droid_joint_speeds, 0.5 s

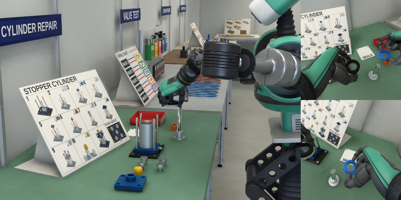R joints 37 61 -33 136 51 -71 68, 436 -124 130, 1 40 -91, 100 -2 1, 27, tips 16 18 107, 17 76 108, 6 45 63, -10 43 56, -22 42 51. L joints 113 53 -107 135 55 -54 106, 420 20 161, 0 -47 -88, -100 0 0, 28, tips 15 -17 124, 15 -76 125, 7 -45 63, -11 -43 56, -22 -42 51. Torso joints 266. Base. Camera 178 1563 525, 20 -96 -22, -98 -20 0

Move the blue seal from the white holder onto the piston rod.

[-0.06, 0.15, 0.11, 0.18, 0.08, -0.01, 0.10, 0.88, 0.000, 0.000, 0.000, 0.000, 0.000, 0.000, 0.000, 0.000, 0.000, 0.000, 0.000, 0.000, 0.000, 0.000, 0.000, 0.00, 0.00, 0.00, 0.00, 0.00, 0.00, 0.00, 0.87, 0.000, 0.000, 0.000, 0.000, 0.000, 0.000, 0.000, 0.000, 0.000, 0.000, 0.000, 0.000, 0.000, 0.000, 0.000, 0.000, 0.000, 0.000, 0.000]
